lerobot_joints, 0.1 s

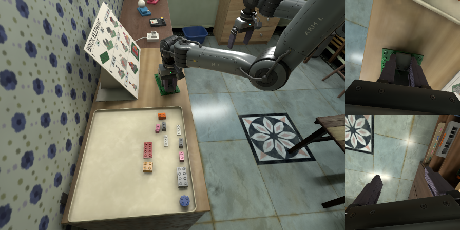R joints 15 -9 -31 78 7 -95 25, 463 7 127, 0 0 -100, 0 100 0, 94. L joints 3 4 27 79 -15 -83 -23, 410 427 33, 0 0 -100, 18 98 0, 30. Torso joints 657. Base. Camera -139 708 609, 54 -29 -79, -45 -89 3
{"right_j1.pos": 15.1, "right_j2.pos": -8.7, "right_j3.pos": -31.3, "right_j4.pos": 77.7, "right_j5.pos": 6.9, "right_j6.pos": -95.1, "right_j7.pos": 25.5, "right_grip.pos": 100, "left_j1.pos": 3.4, "left_j2.pos": 3.8, "left_j3.pos": 26.8, "left_j4.pos": 78.6, "left_j5.pos": -14.9, "left_j6.pos": -83.3, "left_j7.pos": -22.7, "left_grip.pos": 32, "t1.pos": 656.6, "forward.pos": 0.0, "left.pos": 0.0, "turn_left.pos": 0.0}

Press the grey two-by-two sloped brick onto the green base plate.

{"right_j1.pos": 15.1, "right_j2.pos": -8.7, "right_j3.pos": -31.3, "right_j4.pos": 77.7, "right_j5.pos": 6.9, "right_j6.pos": -95.1, "right_j7.pos": 25.5, "right_grip.pos": 100, "left_j1.pos": 3.6, "left_j2.pos": 4.0, "left_j3.pos": 26.5, "left_j4.pos": 77.6, "left_j5.pos": -14.7, "left_j6.pos": -82.4, "left_j7.pos": -22.6, "left_grip.pos": 22, "t1.pos": 656.6, "forward.pos": 0.1, "left.pos": -0.2, "turn_left.pos": 0.0}
